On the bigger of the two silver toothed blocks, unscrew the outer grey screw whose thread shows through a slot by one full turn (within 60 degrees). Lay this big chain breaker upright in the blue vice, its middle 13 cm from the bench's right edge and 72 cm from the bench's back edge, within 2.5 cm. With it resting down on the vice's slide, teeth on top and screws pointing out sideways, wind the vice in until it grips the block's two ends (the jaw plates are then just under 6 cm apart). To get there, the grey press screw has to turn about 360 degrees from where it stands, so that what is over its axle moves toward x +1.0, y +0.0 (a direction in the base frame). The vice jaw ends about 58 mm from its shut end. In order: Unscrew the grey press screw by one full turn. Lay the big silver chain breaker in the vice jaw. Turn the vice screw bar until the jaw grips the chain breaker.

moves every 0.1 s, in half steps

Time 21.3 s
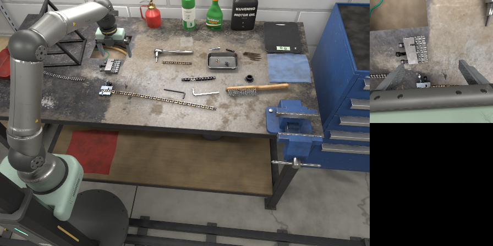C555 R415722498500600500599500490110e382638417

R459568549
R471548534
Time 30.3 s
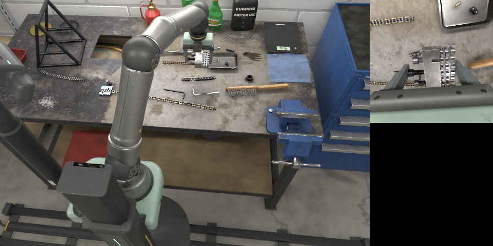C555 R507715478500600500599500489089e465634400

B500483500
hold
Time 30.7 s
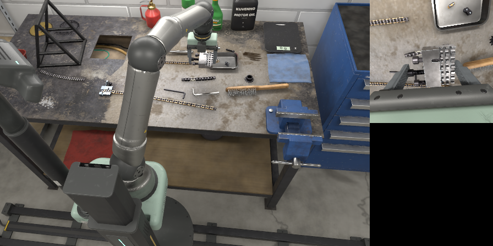C555 R509715478500600500599500489089e469634400

hold
hold
hold
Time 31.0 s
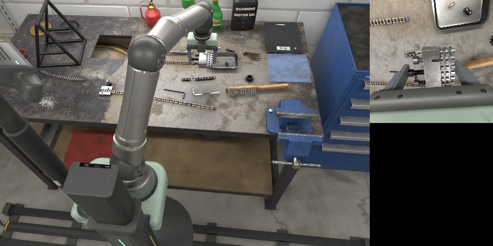C555 R509715478500600500599500489089e469634400

R514494454
R527492408
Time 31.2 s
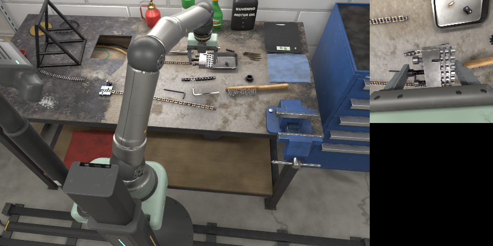C555 R510716475500600500599500489089e469633398

R533488386
R531492392
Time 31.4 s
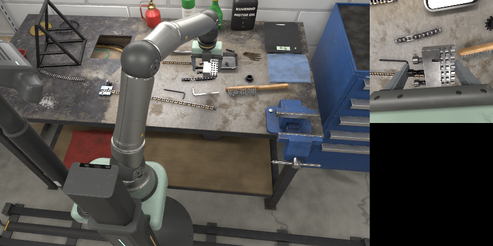C555 R514715462500600501599500489089e466629390

R531492392
R531490392
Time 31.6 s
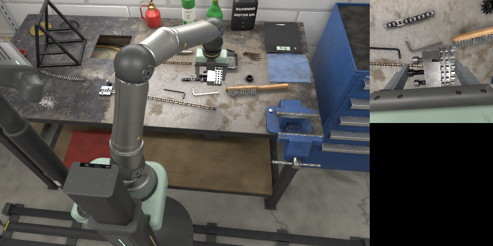C555 R517715450500600500599500489089e463627384

R533490393
R533492393
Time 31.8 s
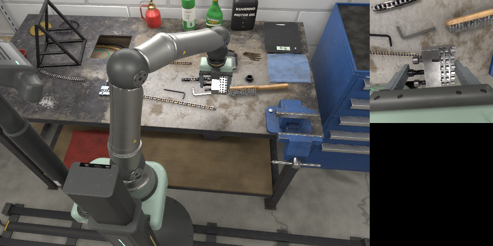C555 R521714438500600501599500489089e460626379

R531492392
R533492395
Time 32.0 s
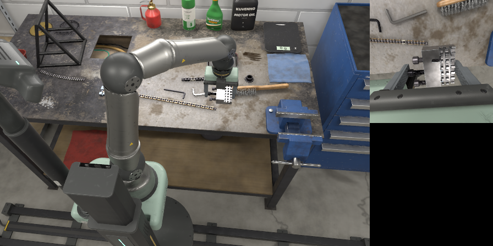C555 R525714427500600500599500489089e457625374

R537492402
R542496414
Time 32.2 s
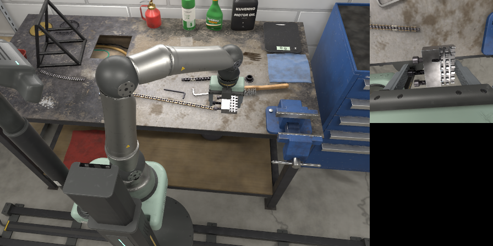C555 R529713416500600501599500489089e456624372

R551498426
R559500436
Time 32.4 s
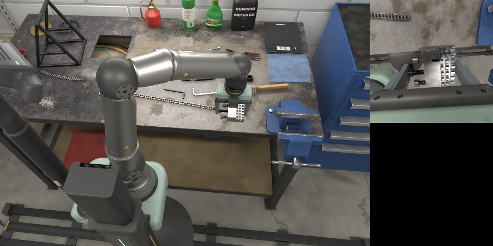C555 R534713407500600500599500489089e457624371

R565504446
R563504454
